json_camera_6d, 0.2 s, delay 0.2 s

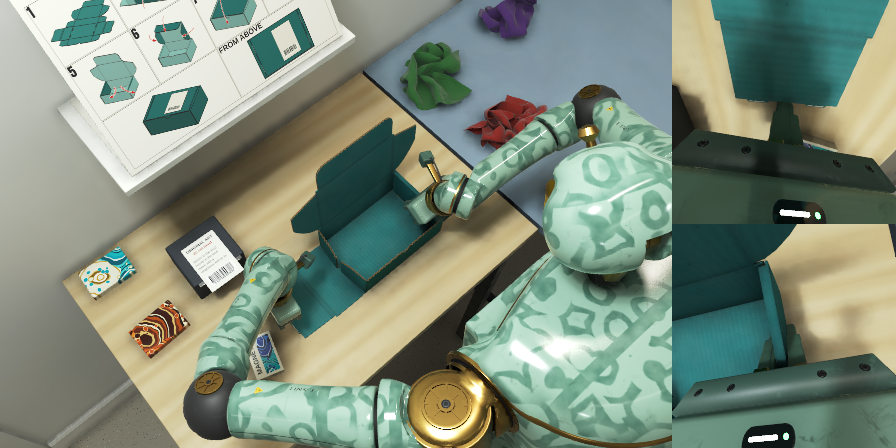R 166 -47 1395, -32 3 95, 76 -59 27, 10. L -114 183 1302, 0 48 88, 54 74 -40, 0. Base. Camera 1253, -3 -45 -89
{"right": {"position": [0.166, -0.047, 1.395], "rotation": [-0.569, -0.805, -0.166, 0.759, -0.592, 0.269], "gripper": 0.010}, "left": {"position": [-0.114, 0.183, 1.302], "rotation": [0.841, -0.473, 0.262, 0.541, 0.739, -0.401], "gripper": 0.000}, "base": [0.000, 0.000, 0.000]}

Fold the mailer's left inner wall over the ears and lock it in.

{"right": {"position": [0.166, -0.044, 1.403], "rotation": [-0.563, -0.805, -0.187, 0.760, -0.593, 0.267], "gripper": 0.010}, "left": {"position": [-0.110, 0.180, 1.305], "rotation": [0.842, -0.473, 0.259, 0.535, 0.794, -0.290], "gripper": 0.000}, "base": [0.000, 0.000, 0.000]}
